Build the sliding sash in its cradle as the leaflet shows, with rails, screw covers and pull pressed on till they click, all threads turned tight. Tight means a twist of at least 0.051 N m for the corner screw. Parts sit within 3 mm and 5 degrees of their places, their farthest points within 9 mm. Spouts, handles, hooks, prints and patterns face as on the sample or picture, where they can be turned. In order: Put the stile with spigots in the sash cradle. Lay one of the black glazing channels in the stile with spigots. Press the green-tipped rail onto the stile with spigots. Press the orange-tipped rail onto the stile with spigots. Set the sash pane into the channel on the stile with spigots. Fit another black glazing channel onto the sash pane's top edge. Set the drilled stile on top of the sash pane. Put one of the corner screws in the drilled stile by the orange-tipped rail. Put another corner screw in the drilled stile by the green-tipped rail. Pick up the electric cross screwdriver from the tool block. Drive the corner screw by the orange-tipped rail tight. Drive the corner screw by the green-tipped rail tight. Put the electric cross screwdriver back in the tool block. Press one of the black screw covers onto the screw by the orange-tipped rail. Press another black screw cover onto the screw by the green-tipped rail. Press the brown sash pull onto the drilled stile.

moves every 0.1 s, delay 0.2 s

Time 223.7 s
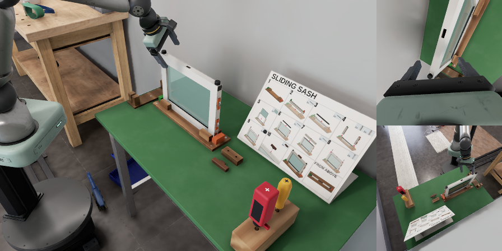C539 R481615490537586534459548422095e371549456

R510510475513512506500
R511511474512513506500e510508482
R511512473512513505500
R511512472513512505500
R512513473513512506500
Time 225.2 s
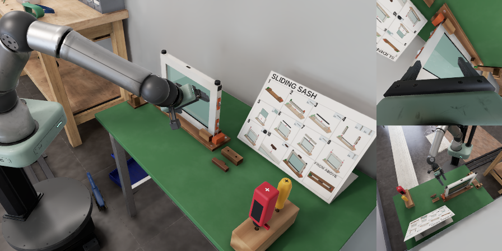C539 R501639444546564562414550513095e391568427

R514523476513512505500
R514524476513512506500
R514525477512513506500
R513525479512513505500
R513526481512512505500
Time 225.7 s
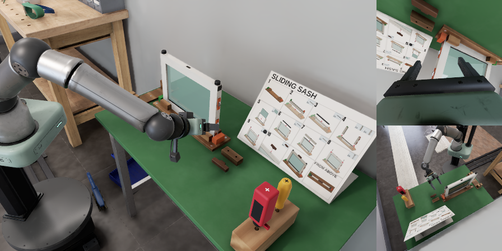C539 R509652431554554564416533543095e398581417

R513527481512512506500
R513526482512512506500
R512525485511511505500
R510522489510510504500
R508516492508508503500
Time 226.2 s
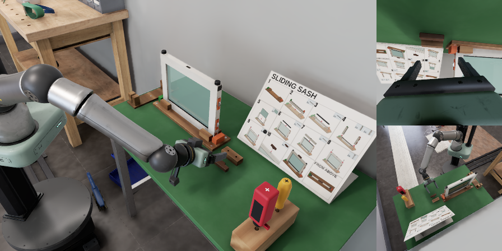C539 R516666420564546562427511567095e403595410

R505511494505505502500
R502506497
hold
hold
R504507503500501500500
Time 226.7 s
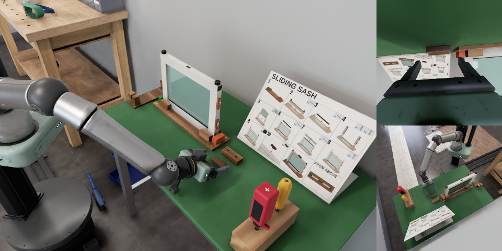C539 R519673417568542560434500575095e405603407

R508514507
R509516508
R507513506
R506511504
R504509504
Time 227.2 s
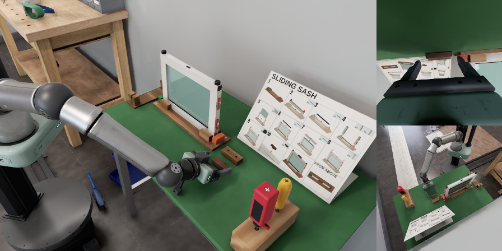C539 R522679419568542560434500575095e407607408

R502505502
hold
hold
R500500500500500500460
R500500500500500500460
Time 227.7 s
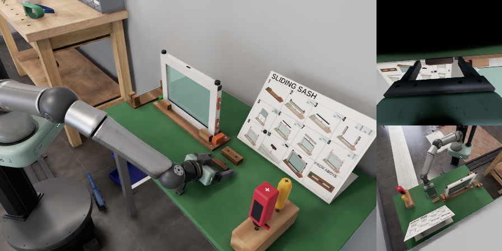C539 R524682421568542560434500575095e409611408

R500500500500500500460
R500500500500500500490
R500500500500500500490
R500500501500500500490
hold
R500500500
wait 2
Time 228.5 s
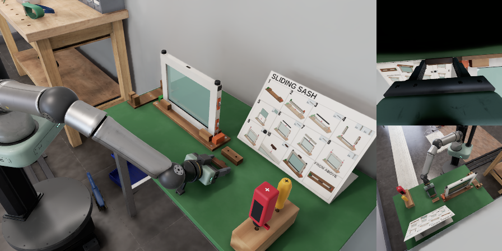C539 R524682421568542560434500575068e409611408

hold
R499491501
R498482502498498499500
R496477503495494496500
R493476505493491494500
R491473507492489493500
R489471509491487493500
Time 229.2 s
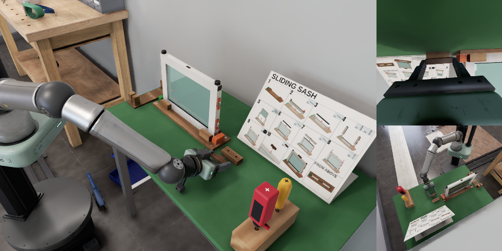C539 R523675422567542561431505572068e408606409

R489471509490487492500
R489471510490487492500
R489473511491487492500
R489475512491487492500
R489475513490487492500
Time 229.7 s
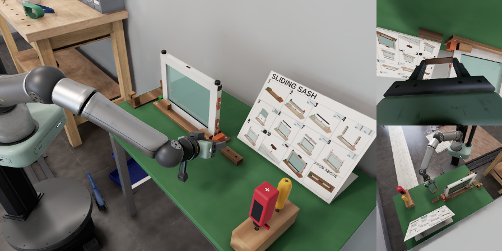C539 R517660426558545568419527552068e404596411

R489475514490487492500
R489477514491487492500
R490478514491487492500
R490479515490487492500
R490479515490487492500
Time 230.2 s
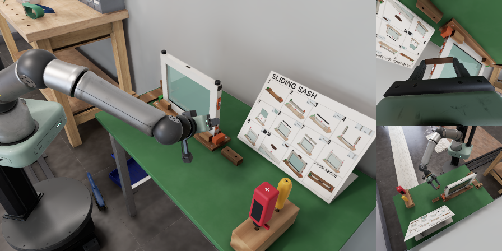C539 R511646434548549572415548524068e401586415

R490480515490487492500
R490481516490487492500
R490483516491487492500
R490483516491487492500
R491484516490487492500
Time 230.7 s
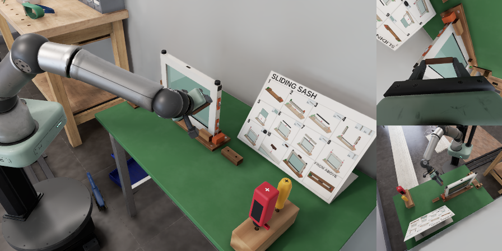C539 R505634442538557573422562492068e398578420

R491485517490487492500
R492486516490487492500
R492486516490487492500
R493487516490487492500
R493489516491487492500
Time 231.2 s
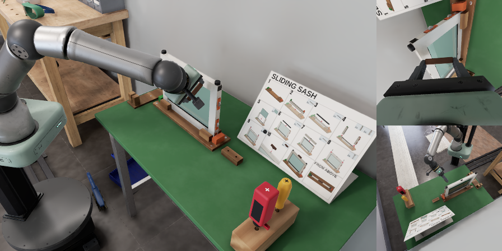C539 R500626451530565570439569462068e395572426

R493489516491487492500
R493490516490487492500
R494490516490487491500
R495491515490488492500
R495493515490488492500
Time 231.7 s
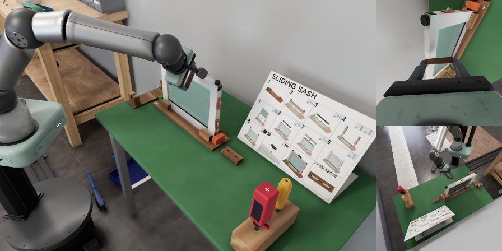C539 R496619460524573564463567436068e392567432

R496493515490487492500
R496494513491487492500
R497494514491487492500
R498495513490487492500
R499497513490487492500
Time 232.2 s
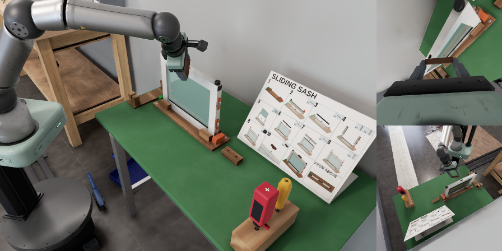C539 R493615468522581555492557418068e390563438

R499497512490488492500
R499497511490488491500
R500498510490487491500
R501500510490487492500
R502500509490487492500
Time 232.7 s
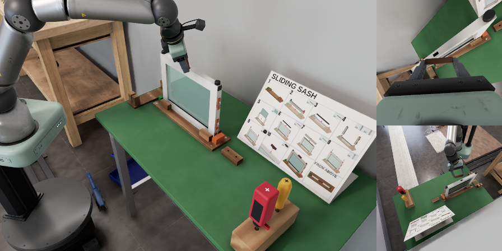C539 R493613475523587544521539411068e389561444

R502500508491487492500
R503502507491488492500
R504502506490488492500
R504502505491489493500
R504502504493490494500
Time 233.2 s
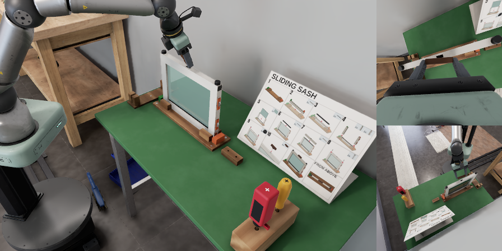C539 R494613480527590534548517414068e388560448

R504502503495492495500
R502502502496495496500
R501501501
hold
hold
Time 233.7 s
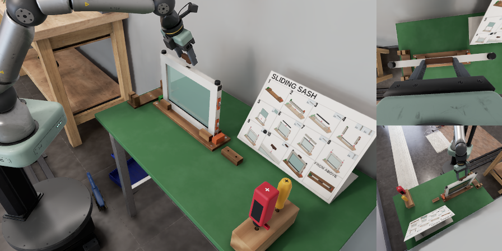C539 R496615482532591527563500422068e388559450

hold
R499504500
R498508499500500501500
R499508499
R500508500
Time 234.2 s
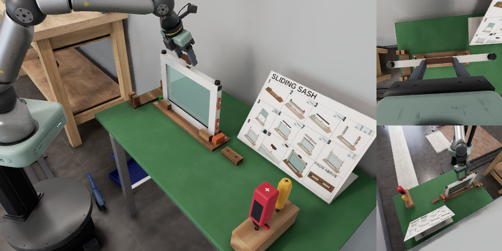C539 R495616482532591527563500423068e387559450

R500508500
R500507500
R500504500
hold
hold
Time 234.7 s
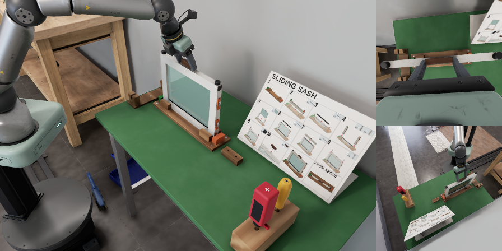C539 R495620482532591527563501423068e388559449

R500506500
R500512501
R500515501
R501519501
hold
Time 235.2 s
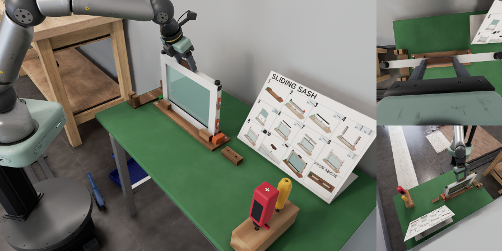C539 R495621482533591527563500422068e388559449

hold
R501513501
R500507500
R500503500
R500501500
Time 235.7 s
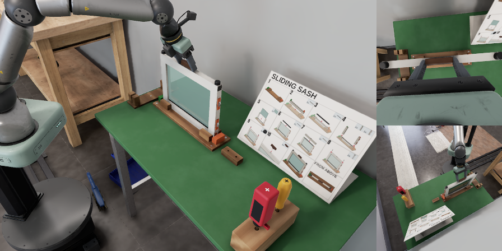C539 R495621482533590527563500422068e388559449

hold
R499500500
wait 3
R499500499499500501517
hold
hold
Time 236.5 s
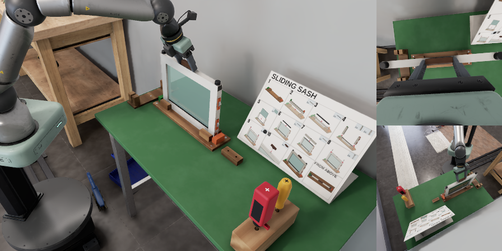C539 R495621482533590527563500422068e388559449

hold
hold
hold
R498492499
R493483498500500500525
R482478496
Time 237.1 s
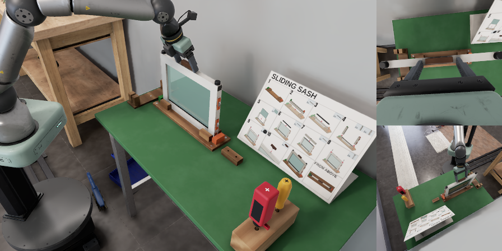C539 R495621482532591526563500422085e388559449

R472479496
R469480495
R472483496
R478487497
R484491498
